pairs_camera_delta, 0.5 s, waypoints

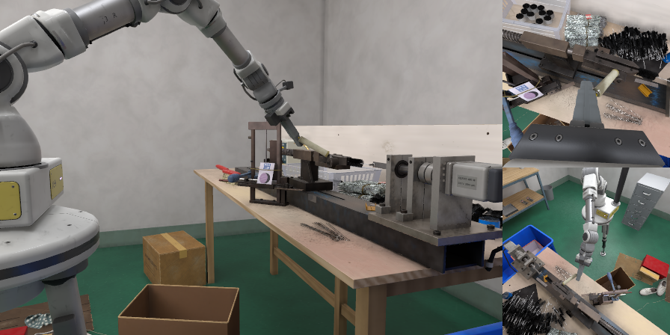R 145 -77 1113, 56 71 43, 53 9 -85, 0. Camera 1023, -1 -99 -11

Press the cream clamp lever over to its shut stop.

position x=+17 y=-13 z=-48
